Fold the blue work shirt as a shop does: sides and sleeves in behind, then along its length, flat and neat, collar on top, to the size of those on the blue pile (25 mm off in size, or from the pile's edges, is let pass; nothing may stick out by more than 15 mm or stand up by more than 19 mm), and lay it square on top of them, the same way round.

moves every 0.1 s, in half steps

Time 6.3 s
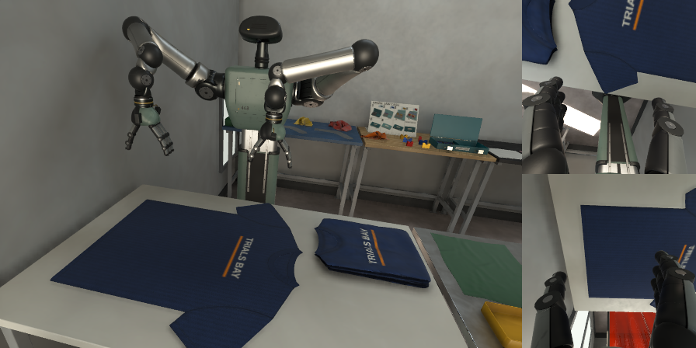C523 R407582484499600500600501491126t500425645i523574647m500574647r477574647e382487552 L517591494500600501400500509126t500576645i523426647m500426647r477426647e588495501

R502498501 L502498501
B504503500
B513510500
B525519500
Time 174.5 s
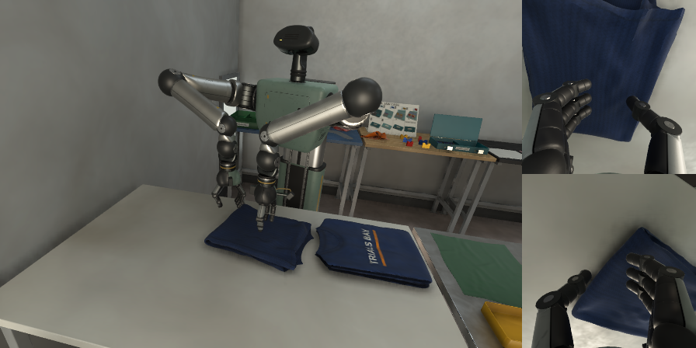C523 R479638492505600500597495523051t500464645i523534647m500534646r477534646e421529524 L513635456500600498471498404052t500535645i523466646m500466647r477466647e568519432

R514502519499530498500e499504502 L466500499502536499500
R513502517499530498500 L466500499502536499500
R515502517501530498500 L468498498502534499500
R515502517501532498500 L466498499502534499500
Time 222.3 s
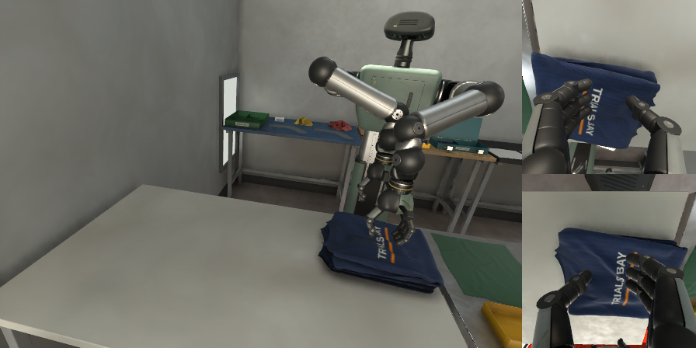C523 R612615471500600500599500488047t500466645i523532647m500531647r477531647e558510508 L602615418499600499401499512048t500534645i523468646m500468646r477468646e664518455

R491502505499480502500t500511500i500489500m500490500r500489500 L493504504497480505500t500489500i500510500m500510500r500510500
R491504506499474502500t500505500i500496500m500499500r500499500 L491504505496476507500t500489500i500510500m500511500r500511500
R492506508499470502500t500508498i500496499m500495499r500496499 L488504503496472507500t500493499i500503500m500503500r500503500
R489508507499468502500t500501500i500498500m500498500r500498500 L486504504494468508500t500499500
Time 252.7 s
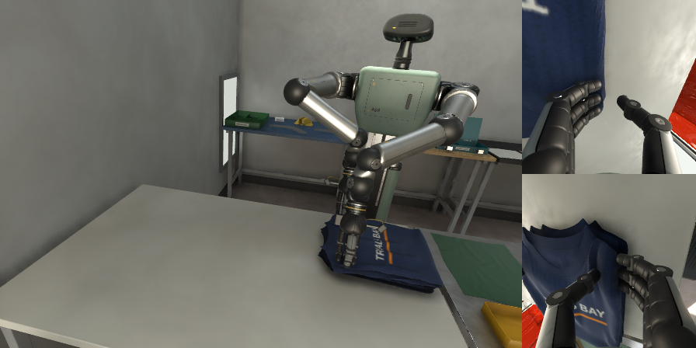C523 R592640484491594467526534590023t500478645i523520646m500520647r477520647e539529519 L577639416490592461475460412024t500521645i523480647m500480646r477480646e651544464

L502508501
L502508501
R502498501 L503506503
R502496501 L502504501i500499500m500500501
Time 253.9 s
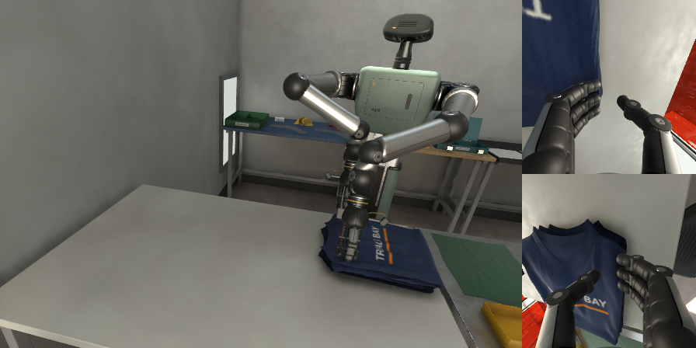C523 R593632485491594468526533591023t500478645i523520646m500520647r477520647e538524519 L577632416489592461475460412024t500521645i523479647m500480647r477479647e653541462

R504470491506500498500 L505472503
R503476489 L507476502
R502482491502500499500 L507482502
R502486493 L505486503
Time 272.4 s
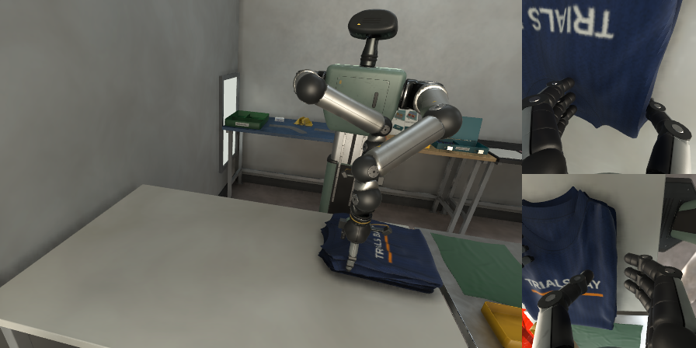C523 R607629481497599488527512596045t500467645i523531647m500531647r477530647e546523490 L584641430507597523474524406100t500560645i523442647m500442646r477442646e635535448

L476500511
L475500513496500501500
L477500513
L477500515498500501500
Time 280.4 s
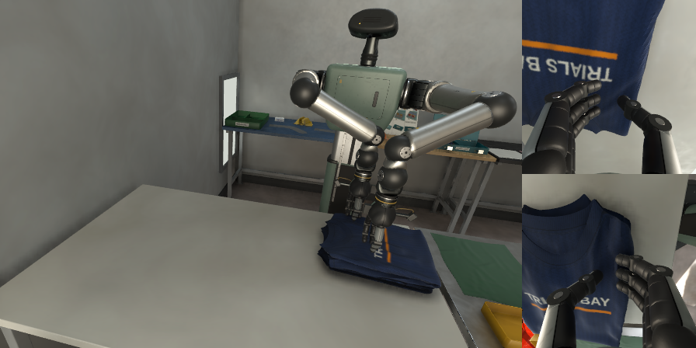C523 R600637477497599488527512596019t500481644i523519646m500519646r477518646e541527491 L600631428500600500473500404024t500522645i523480646m500480647r477480647e664523443

R499514502i500501501
R499514502
R499512502
R499512502
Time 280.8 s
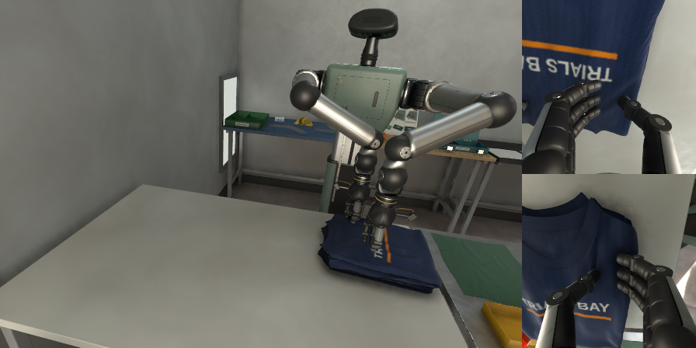C523 R600640477497599488527512596023t500478645i523520647m500520646r477519646e542529491 L600631428500600500473500404024t500522645i523480646m500480647r477480647e664523443

R499510502
R499508502
R499506502m500501501r500502501
R499506502
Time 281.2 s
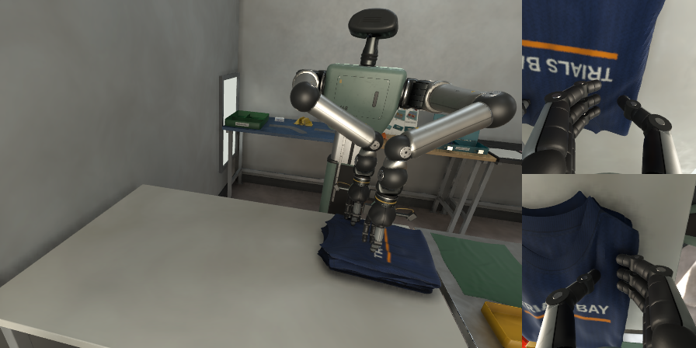C523 R600641477497599488527512596022t500478645i523519646m500519646r477518646e542530491 L600631428500600500473500404024t500522645i523480646m500480647r477480647e664523443

R499504502
R499502502m500502501r500503501 L499498502
R499496502i500501501
R499490502r500504501
R499482502m500502501r500503501
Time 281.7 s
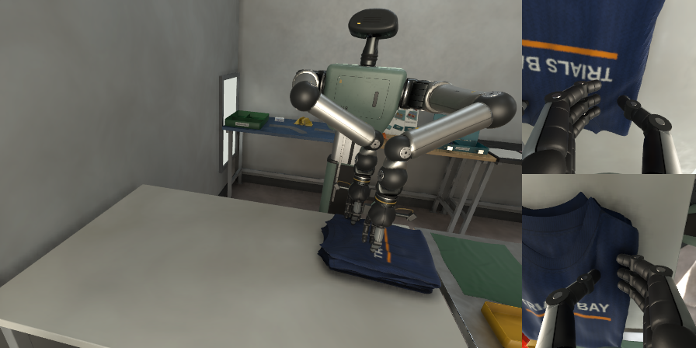C523 R600640477497599488527512596024t500478645i523520647m500520647r477521647e542529491 L600631428500600500473500404024t500522645i523480646m500480647r477480647e664523443

R499476502
R499474502m500501500r500499500
R501474504m500499499
R503478503
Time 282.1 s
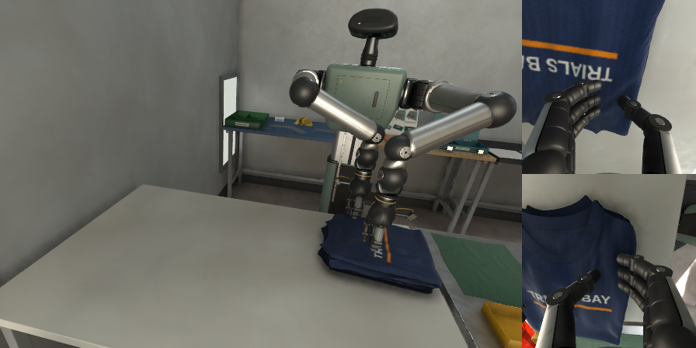C523 R600634477497599488527512596024t500478645i523520647m500520647r477521647e541526491 L600631428500600500473500404024t500522645i523480646m500480647r477480647e664523443

R505482505
R510486508
R514486513
R519488516
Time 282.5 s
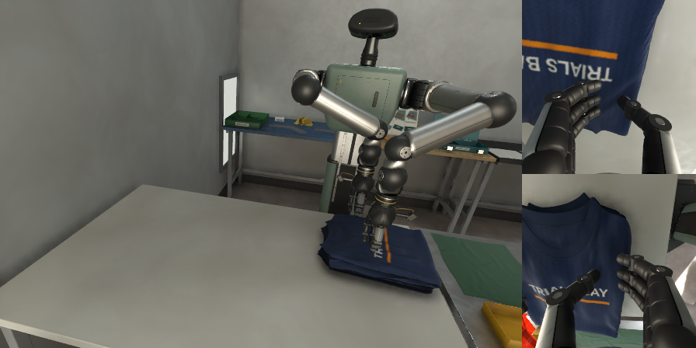C523 R603631479497599488527512596023t500478645i523520647m500520646r477521647e542524491 L600631428500600500473500404024t500522645i523480646m500480647r477480647e664523443

R523490516
R521492517
R519492516
R511494511
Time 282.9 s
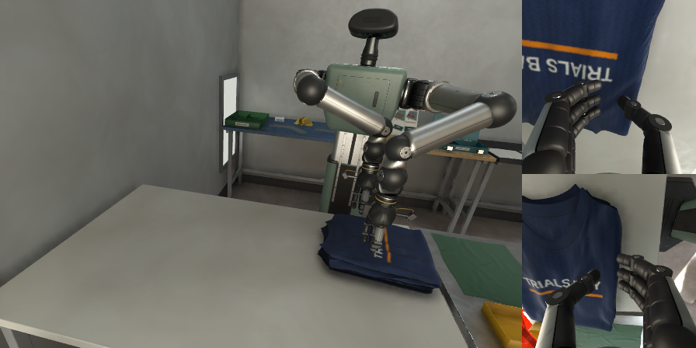C523 R608630481497599488527512596023t500478645i523520647m500520646r477521647e546524490 L600631428500600500473500404024t500522645i523480646m500480647r477480647e664523443

R506498507
hold
R501498504
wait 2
R494500502 L495498504
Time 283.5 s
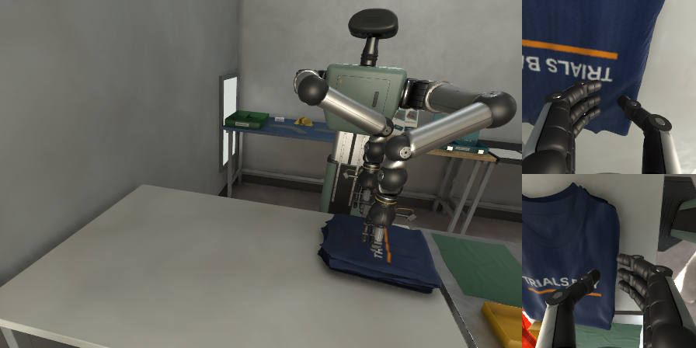C523 R608630482497599488527512596023t500478645i523520647m500520646r477521647e548524490 L600631428500600500473500404024t500522645i523480646m500480647r477480647e664523443

R490500501 L488498503
R484500500502500499500 L480498503
R479500498 L472500504
R472500497504500499500 L466500503
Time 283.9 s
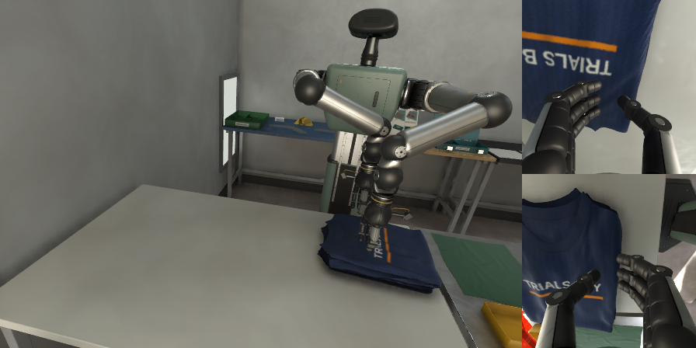C523 R605630481497599489527511596023t500478645i523520647m500520646r477521647e544524490 L596631428500600500473500404024t500522645i523480646m500480647r477480647e660524443

R468502496504500499500 L462502504
R470504496504500499500 L462504504
R472506497504500499500 L464506506
R477506498504500499500 L472504505
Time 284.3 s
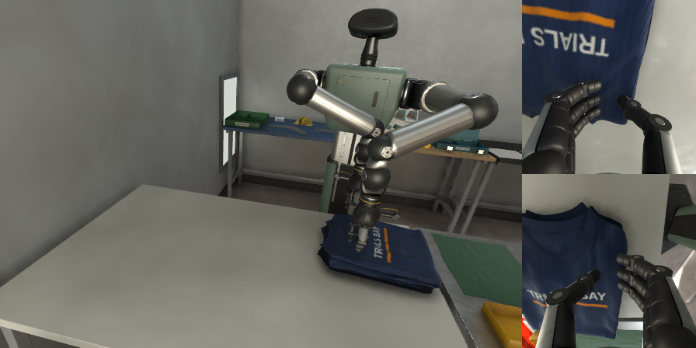C523 R599631480498600492527508596023t500478645i523520647m500520646r477521647e538524491 L588632428500600500473500404024t500522645i523480646m500480647r477480647e652525444

R481508499504500499500 L476504504
R486508502504500499500 L480506503
R488510503504500499500 L485510504
R490512503504500499500 L491512505
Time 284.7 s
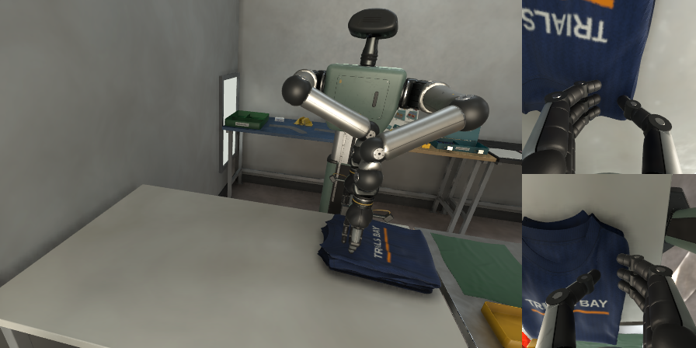C523 R595633480499600495527505596023t500478645i523520647m500520646r477521647e534525492 L584634429500600500473500404024t500522645i523480646m500480647r477480647e648527444

R492514502504500499500 L493514504
R496514501504500499500 L495514504
R499514502e499506498 L499512502
R501514502502500499500e502506499 L501512502e490506501
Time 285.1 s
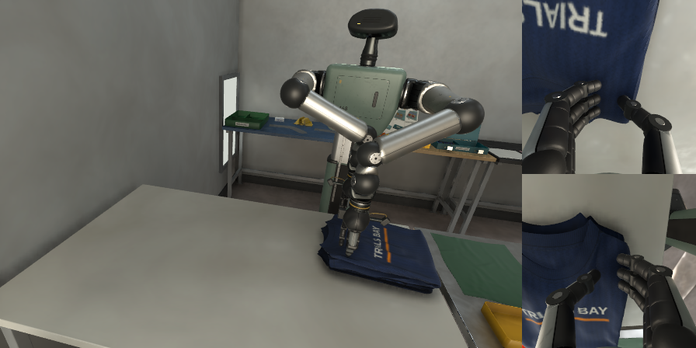C523 R594637480499600498527502596023t500478645i523520647m500520646r477521647e534527492 L582637429500600500473500404024t500522645i523480646m500480647r477480647e646529445

R501512502502500499500e502508499 L501512502
R501510502502500499500 L499508502
R501508502 L501508504
hold
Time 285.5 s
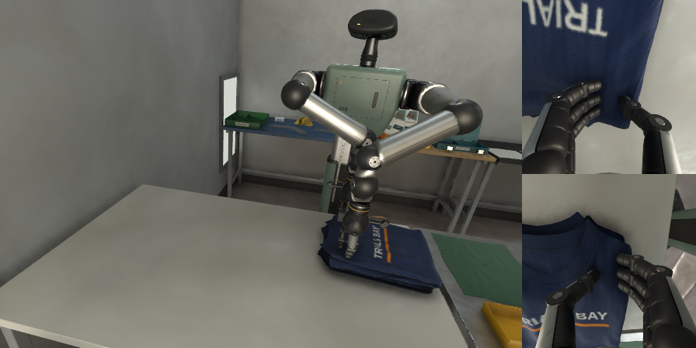C523 R594640480500600500527501596023t500478645i523520647m500520646r477521647e534529492 L582640429500600500473500404024t500522645i523480646m500480647r477480647e645530445

L501500502
R498498501 L500498500
R498498499 L499498498
R498498494 L499498496
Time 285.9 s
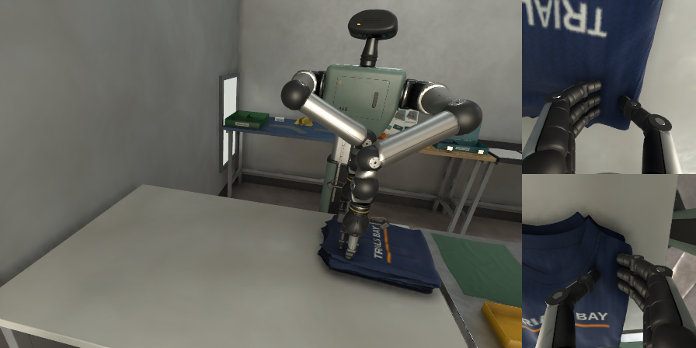C523 R594640480500600499527501596023t500478645i523520647m500520646r477520647e534529492 L582640428500600500473500404024t500522645i523480646m500480647r477480647e645530445

R498500492 L498498494
R500500494 L498500494
R499498496 L498500494
R499498496 L499498496
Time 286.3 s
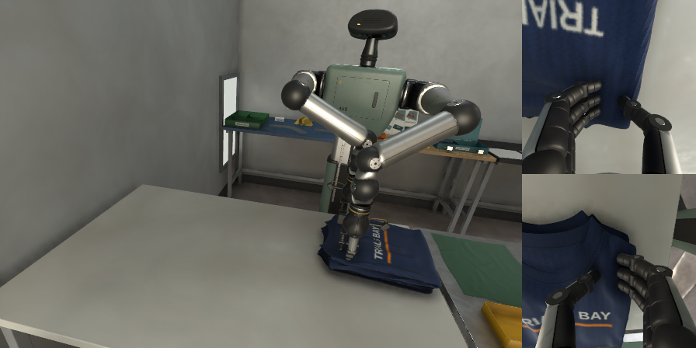C523 R594640478500600500527501596023t500478645i523520647m500520646r477520647e534529492 L582640427500600500473500404024t500522645i523480646m500480647r477480647e644530445

hold
R501496502 L500496500
R501494502 L501494502
R499488502 L501488502
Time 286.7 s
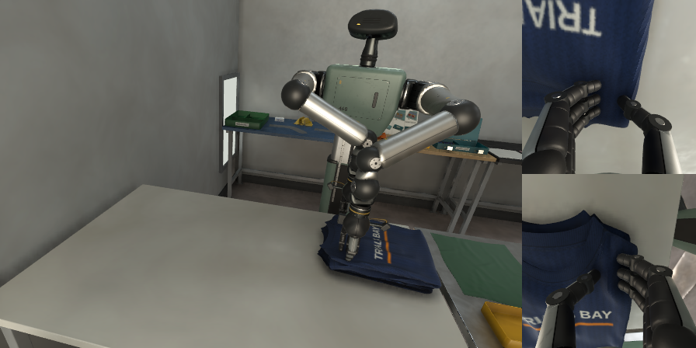C523 R594639477499600499527501596023t500478645i523520647m500520646r477520647e534528492 L582640426500600500473500404024t500522645i523480646m500480647r477480647e644530445

R499482502498500501500 L501482502
R501478504496500501500 L501478502
R501476504 L499474502
R501478502496500501500 L499476502
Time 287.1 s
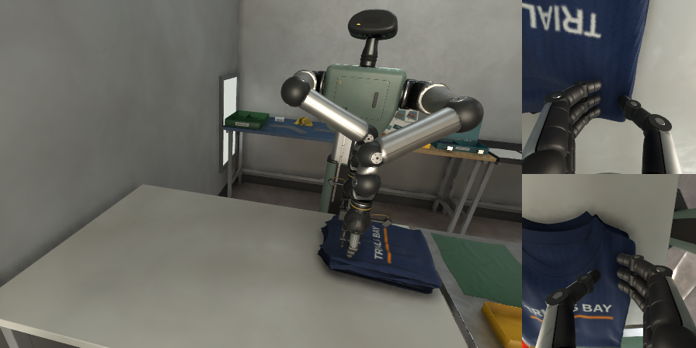C523 R594635477499600498527502596023t500478645i523520647m500520646r477520647e534525492 L582635426500600500473500404024t500522645i523480646m500480647r477480647e645528445

R501482504496500501500 L500480500
R507486504496500501500 L499482496
R512488507494500502500 L499482490
R519488509494500502500 L498482486
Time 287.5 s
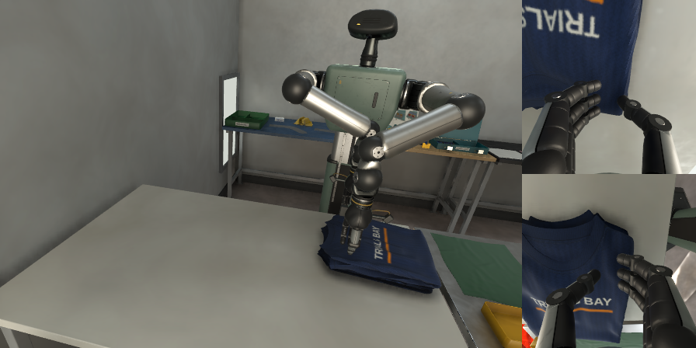C523 R596632478498600494527506596023t500478645i523520647m500520646r477520647e535523492 L582632425500600500473500404024t500522645i523480646m500480647r477480647e646526445

R524488512494500502500 L497484482
R526490513494500502500 L498486478
R529492515494500502500 L497486474
R528494513496500501500 L496488476
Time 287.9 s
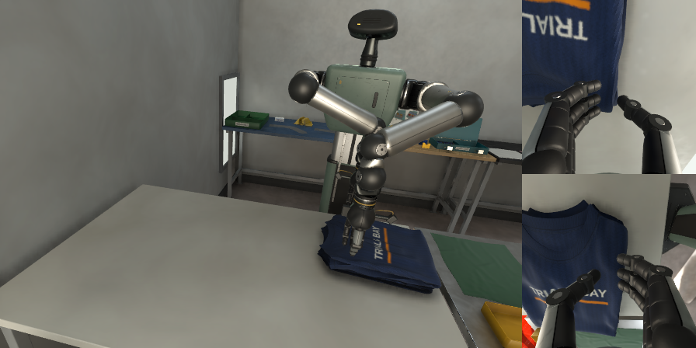C523 R602630480497599490527510596023t500478645i523520647m500520646r477520647e541523491 L581629419500600500473500404024t500522645i523480646m500480647r477480647e644524445

R524496510496500501500 L497490482
R515498508 L499494488
R508498508 L498496494
R504498505 L499498498
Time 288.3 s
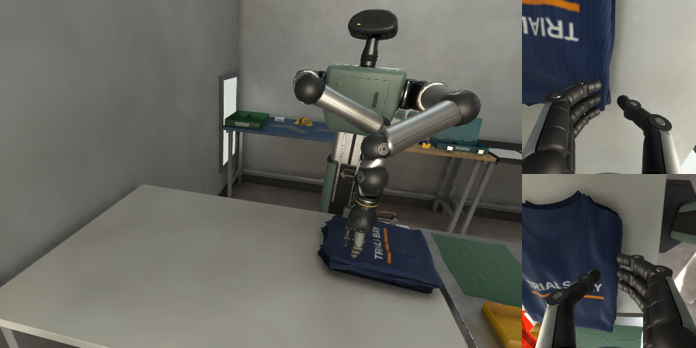C523 R605629481496599489527512596023t500478645i523520647m500520646r477520647e545523490 L581628416500600500473500404024t500522645i523480646m500480647r477480647e642524446

hold
R501500502
hold
Lt500502500i500499500m500498500r500498500
R499498502498500501500 L503498503t500505500i500495500m500495500r500495500
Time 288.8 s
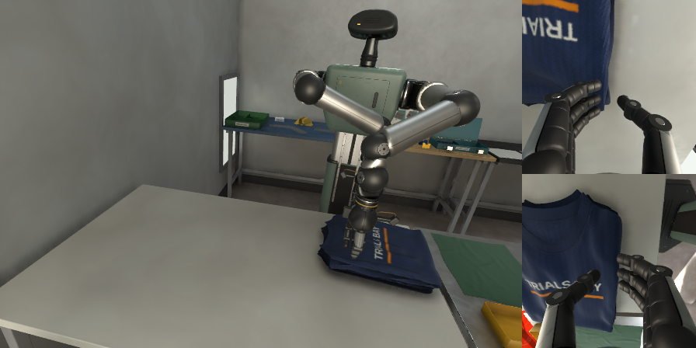C523 R606629481497599489527512596023t500478645i523520647m500520646r477520647e545523490 L581628415500600500473500404025t500522645i523480646m500480647r477480647e642524446

R497498505 L507498502502500499500t500508500i500492500m500492500r500492500
R497500505 L515496500t500511500i500489500m500490500r500489500
R495502505498500499500 L522498498501500498500t500512500i500488500m500489500r500488500
R496502507496500499500 L528498496504500499500t500512500i500488500m500488500r500488500
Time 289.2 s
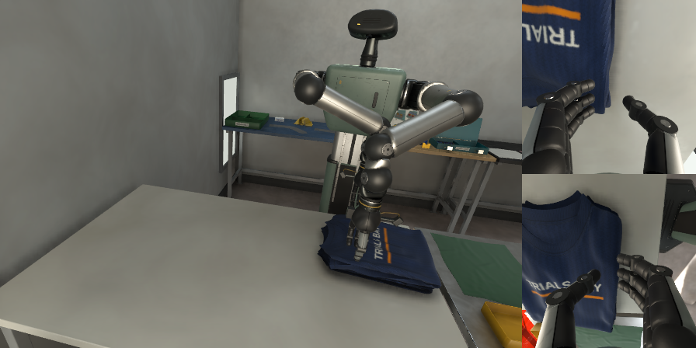C523 R605630482497599487527513595023t500478645i523520647m500520646r477520647e545523490 L584628415500600501473501404045t500532645i523469646m500469647r477469647e644524445

R494502508496500501500 L534498497506500498500t500512500i500488500m500488500r500488500
R494504508 L537498498506500498500t500513500i500488500m500488500r500488500
R494504510496500501500 L539498498506500498500t500513500i500488500m500488500r500488500
R492504510 L539498498506500498500t500513500i500489500m500488500r500489500
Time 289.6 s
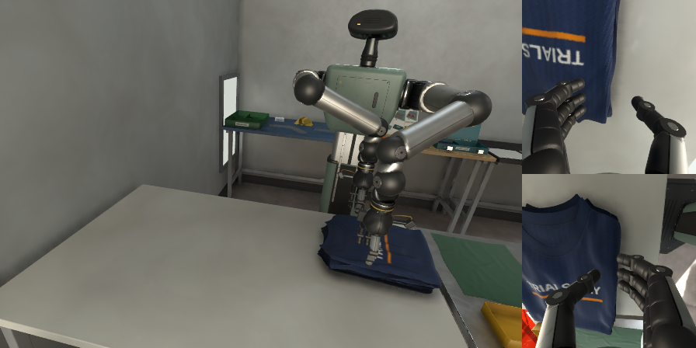C523 R604631483496599485527516595023t500478645i523520647m500520646r477520647e545524490 L592628414501600506473506404073t500546645i523455647m500455647r477455647e649524444

R492502508496500501500 L537498498506500498500t500513500i500489500m500488500r500489500
R492504508496500501500 L535500499504500499500t500511500i500491500m500491500r500491500
R494504508496500501500 L537500500504500499500r500494499
R494504510496500501500 L538500502506500498500
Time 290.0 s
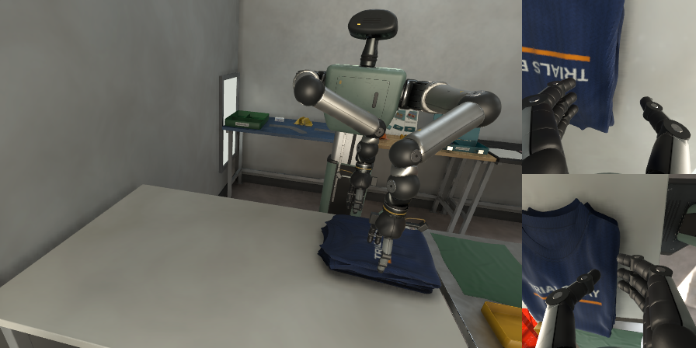C523 R603632484495598482527518595023t500478645i523520647m500520646r477520647e545524490 L600628413502600509473509404097t500558646i523443647m500443647r477443647e655523443

R492502510496500501500 L538500504506500498500
R492502508496500501500 L539504506505500496500
R492504508496500501500 L541508507505500496500
R494504508496500501500 L540510510506500498500
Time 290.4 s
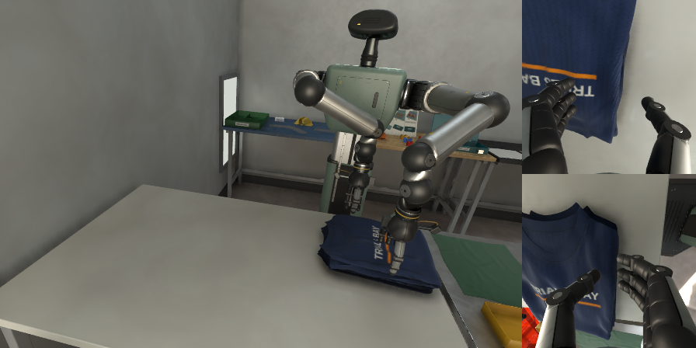C523 R601633486494598480526521594023t500478645i523520647m500520646r477520647e545525490 L609629413504599514473514405099t500560645i523443647m500443647r477442646e660524443

R494504510496500501500 L541512512506500498500e518500499
R494504510496500501500 L534514511506500498500
R492504508496500501500 L527514509506500498500
R492502508496500501500 L521514509506500498500
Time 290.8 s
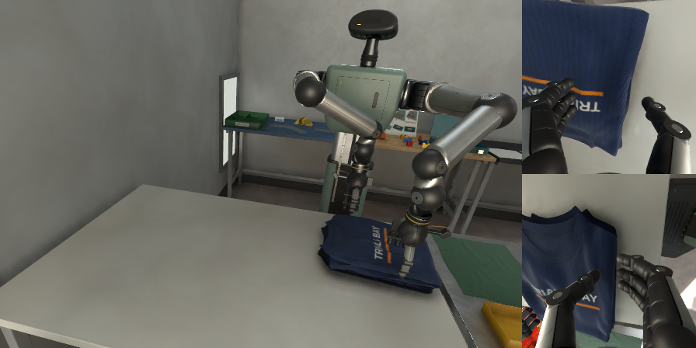C523 R600634487493597477526524593023t500478645i523520647m500520646r477520647e545525490 L617632415505598518473519405099t500560645i523443647m500443647r477442646e665524443

R492502508 L516514506506500498500
R492504508496500501500 L512516505
R492504508496500501500 L509518504
R494502510 L507516504
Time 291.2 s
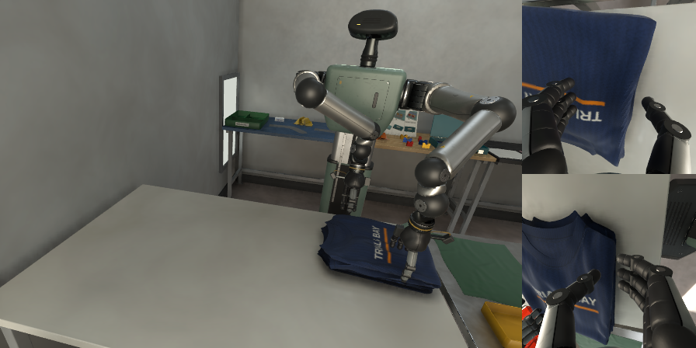C523 R598635488493596475526526593023t500478645i523520647m500520646r477520647e546526490 L620636416506598521473522406099t500560645i523443647m500443647r477442646e665527443

R496502507498500501500 L503514503502500499500
L501508502
R497500505498500501500 L499504502
hold
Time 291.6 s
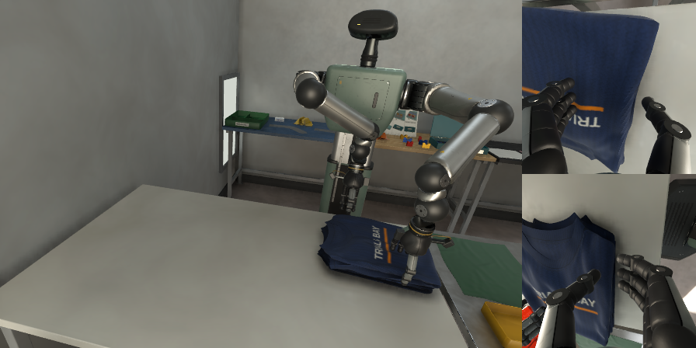C523 R598635489492596474526527593023t500478645i523520647m500520646r477520647e546526490 L621639416506597522473523406099t500560645i523443647m500443647r477442646e664529443

hold
R501498502
hold
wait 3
L497498503
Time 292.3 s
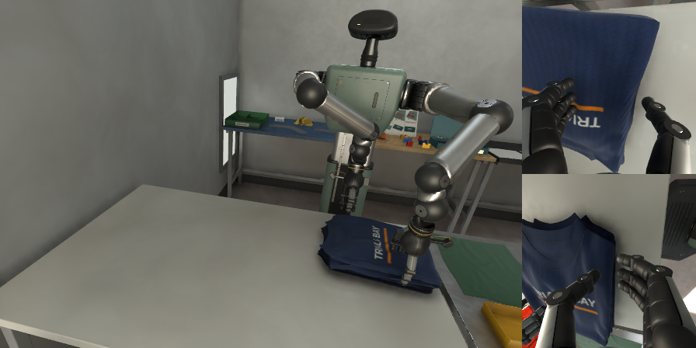C523 R598635489492596474526528593023t500478645i523520647m500520646r477520647e547526490 L620639416506597522473523406099t500560645i523443647m500443647r477442646e664529443

hold
L499498504
hold
hold
L499498504
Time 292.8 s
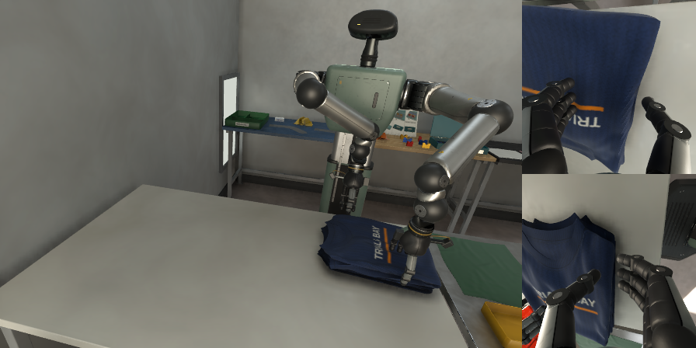C523 R598635489492596474526528593023t500478645i523520647m500520646r477520647e547526490 L620639416506597522473523406099t500560645i523443647m500443647r477442646e664529443

R499500502 L498500507
R498502501 L495502512
L492504517
R500502500 L489504520
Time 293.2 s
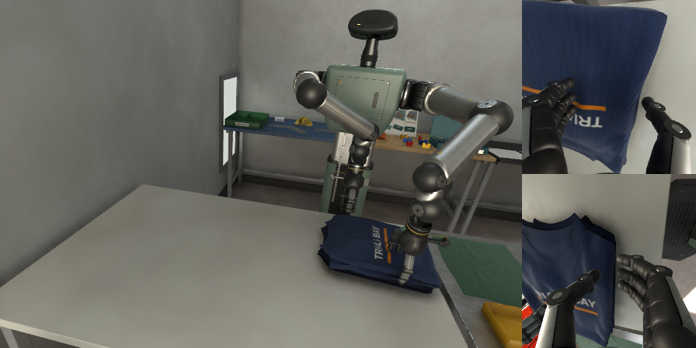C523 R598636489492596474526528593023t500478645i523520647m500520646r477520647e546527490 L619640418506597522473523406099t500560645i523443647m500443647r477442646e664529443

R500502500 L485504521
R498502499 L481502520
R498504499 L476500519
R498504499 L474498518
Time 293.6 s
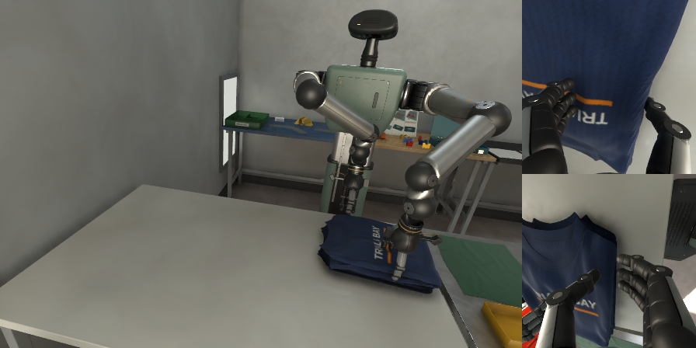C523 R598637488492596474526528593023t500478645i523520647m500520646r477520647e546527490 L615641421506597522473523406099t500560645i523443647m500443647r477442646e663530443

R498502499 L472496518
R498502501 L471496516
R500502500 L469498515
R500502500 L469498515t500500499
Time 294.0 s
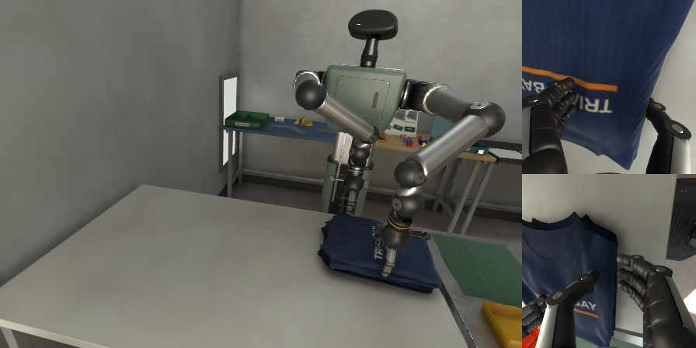C523 R598638487492596473526528593023t500478645i523520647m500520646r477520647e546528490 L609641424506597522473522406100t500560645i523443647m500443647r477442646e659531443

R498502499 L469498515
R498502499 L466498513
R498502499 L466498513t500499500
R498502501499500498500e494496502 L466498513
